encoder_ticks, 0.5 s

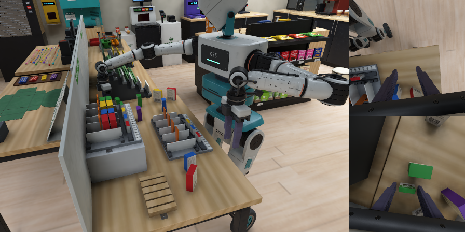R joints 81 46 -94 41 -86 79 -3, 570 -492 30, 0 0 -100, 2 100 0, 60. L joints 97 83 -88 130 95 -96 -146, 328 341 162, 1 0 -100, 24 97 1, 54. Torso joints 397. Base. Camera 912 887 706, -45 -75 -49, -85 53 -3
2974,2570,979,2519,1068,2945,2009,60,3147,2987,1041,3523,3133,960,383,54,397,0,0,2048

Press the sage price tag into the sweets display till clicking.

2971,2567,979,2516,1067,2942,2008,33,3147,2987,1041,3523,3133,960,383,54,397,0,0,2048
